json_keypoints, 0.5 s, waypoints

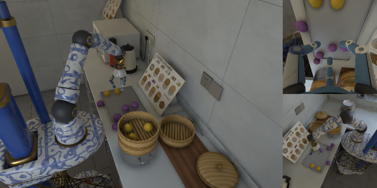R 418 341 149, -5 -4 -100, 89 -46 -2, 58, tips 0 -37 146, 32 19 147, -32 18 147. Base. Camera 121 -741 968, 31 72 -62, 93 -37 3
{"arm": {"points": [423.3, 345.9, 268.8, 382.9, 358.7, 150.0, 452.2, 323.2, 148.1], "thumb": [0.0, -36.7, 146.5], "index": [32.2, 18.8, 146.7], "middle": [-32.1, 18.1, 147.0]}, "base": [0.0, 0.0, 0.000]}

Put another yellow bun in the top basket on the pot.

{"arm": {"points": [432.8, 468.8, 180.1, 398.4, 487.0, 60.1, 467.1, 450.5, 60.1], "thumb": [0.0, -36.6, 146.4], "index": [31.7, 18.4, 146.6], "middle": [-31.7, 18.1, 147.0]}, "base": [0.1, -0.1, 0.000]}
